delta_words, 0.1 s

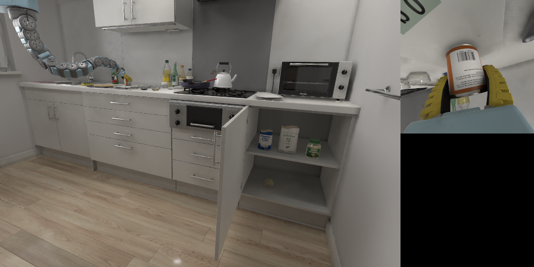R -688 109 2096, 47 65 60, -79 0 62, 65. Base. Camera 920, 1 29 96, 100 -2 0

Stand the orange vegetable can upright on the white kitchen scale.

R down 3 away 1 close 10 B500500500
